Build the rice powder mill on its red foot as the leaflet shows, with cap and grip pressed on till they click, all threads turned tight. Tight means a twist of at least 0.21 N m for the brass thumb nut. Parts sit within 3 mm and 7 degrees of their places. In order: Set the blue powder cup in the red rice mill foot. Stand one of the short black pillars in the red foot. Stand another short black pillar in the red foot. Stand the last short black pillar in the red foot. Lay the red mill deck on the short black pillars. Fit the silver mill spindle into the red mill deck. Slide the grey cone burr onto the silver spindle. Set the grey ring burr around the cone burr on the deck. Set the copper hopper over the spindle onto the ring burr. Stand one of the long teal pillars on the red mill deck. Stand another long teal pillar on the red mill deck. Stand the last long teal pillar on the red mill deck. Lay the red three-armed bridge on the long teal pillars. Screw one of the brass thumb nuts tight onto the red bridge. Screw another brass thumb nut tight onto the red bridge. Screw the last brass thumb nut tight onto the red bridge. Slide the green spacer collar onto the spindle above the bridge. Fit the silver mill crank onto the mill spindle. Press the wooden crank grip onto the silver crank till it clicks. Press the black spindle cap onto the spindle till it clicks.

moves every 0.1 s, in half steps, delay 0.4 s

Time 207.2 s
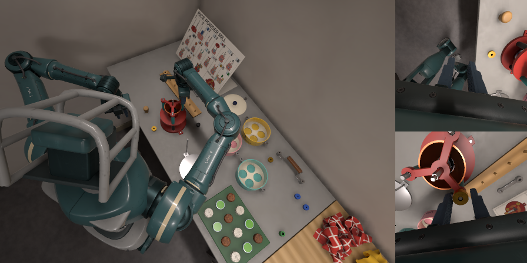C564 R498710395501600500465501594034e534651330 L429711369500600501595500531025e355653382

R500500500500394500500
R500500500500392500500
R500500500500392500500
R500500500500392498500
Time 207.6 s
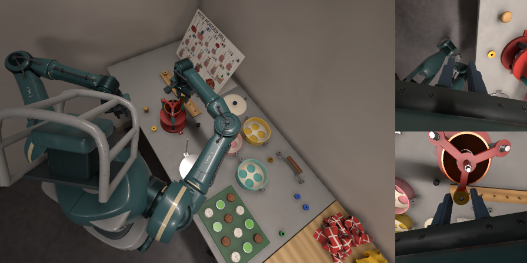C564 R498710395501600500409501542034e535653331 L429711369500600501595500531025e355653382

R500500500500394498500
R498500500498394500500
R500500500498392500500
R500500500498392500500
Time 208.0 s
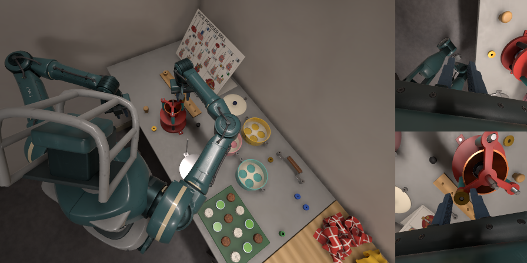C564 R498710395501600500407501464034e535654331 L429711369500600501595500531025e355653382

R500500500500392500500e500496500
R500500500500394500500
R502500500500394500500
R500500500498392500500
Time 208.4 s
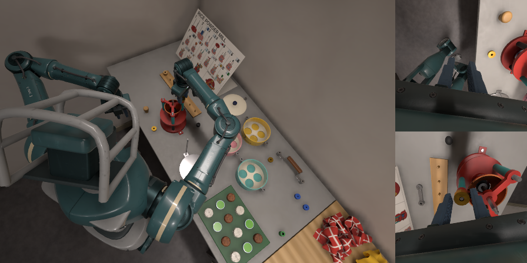C564 R498710395501600499460500408034e535655331 L429711369500600501595500531025e355653382

R500500500498392500500
R498500500500392500500
R500500500500394500500
R500500500500394498500
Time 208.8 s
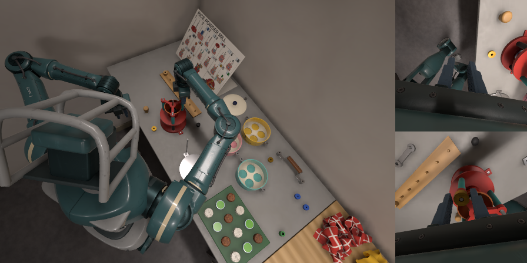C564 R498710395501600500537499407034e535655331 L429711369500600501595500531025e355653382

R500500500500398498500
R500500500498420500500
R500500500498452500483
R500500500500490500500
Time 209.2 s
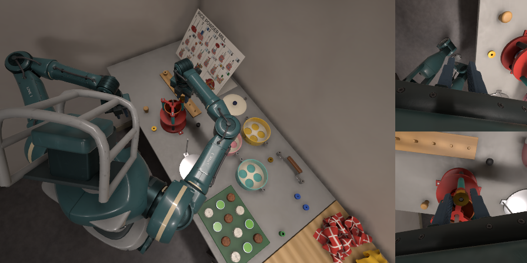C564 R498710395501600500592499460034e535656331 L429711369500600501595500531025e355653382

R500500500500526500500
R502500500500564500500
R502500500502592500500
R502500500502606500500
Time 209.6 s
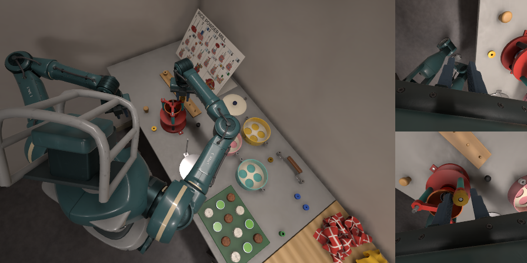C564 R497710395501600500600499497027e535657331 L429711369500600501595500531025e355653382

R502500500500602500500
R500500500500578500500
R500500500500552500500
R500500500500538500500
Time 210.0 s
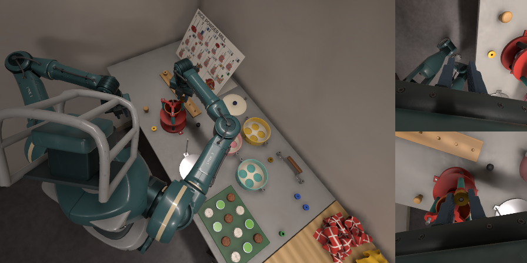C564 R498710395501600500581499441026e535656331 L429711369500600501595500531025e355653382

R500500500500536500500
R500500500500536500500
R500500500500540500500
R500500500502564500500
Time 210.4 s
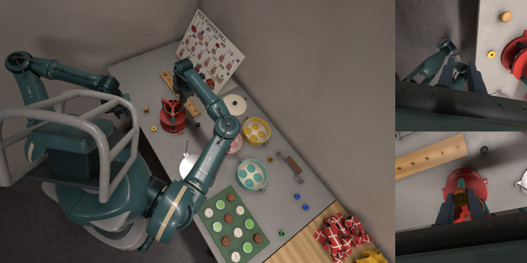C564 R498710395501600499547499412025e535656331 L429711369500600501595500531025e355653382

R500500500502590500500
R500500502502604500500e498488500
R500500502502608500500
R500500502502608500500
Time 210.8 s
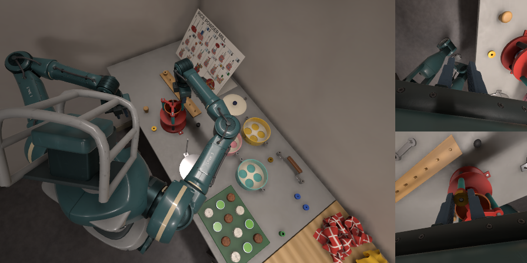C564 R498710395501600499514499401025e535656331 L429711369500600501595500531025e355653382

R500500502502602500500
R500500502502578500500
R501500504502552500500
R501500504502538498500
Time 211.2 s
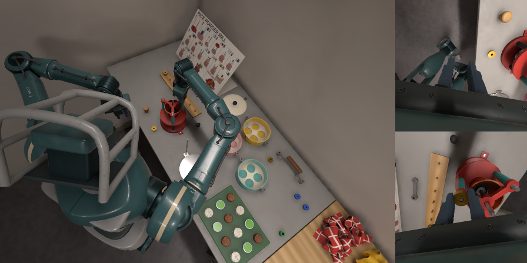C564 R498710395501600499440499420025e535654331 L429711368500600501595500531025e355653382

R501500504502536498500
R501500504502536500500
R501500504504540499500
R503500504504564497500
